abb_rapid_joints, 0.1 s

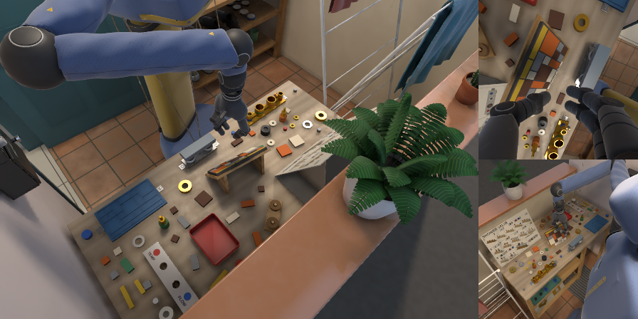R joints 88 84 -101 129 -82 -5 -34, 458 -509 189, -6 2 -100, -98 20 6, 26, tips 0 -25 177, 15 24 178, -15 23 178. Torso joints 811. Base. Camera 721 -1112 1009, -19 51 -84, 93 36 1
MoveAbsJ [88.3,84.0,-101.0,129.1,-82.0,-5.1,-34.0], vmax, fine, tool0;
g_MoveTo 25.8;
Set_thumb [0.0,-24.9,176.7];
Set_index [15.2,23.6,177.9];
Set_middle [-15.2,23.2,178.3];
Set_torso [811.3];
Set_base [0.0,0.0,0.0];

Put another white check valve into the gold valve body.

MoveAbsJ [87.1,88.5,-99.7,124.0,-82.2,-4.9,-47.5], vmax, fine, tool0;
g_MoveTo 26.0;
Set_thumb [0.0,-25.0,176.7];
Set_index [15.2,23.9,177.9];
Set_middle [-15.2,23.3,178.5];
Set_base [0.0,-0.1,0.0];
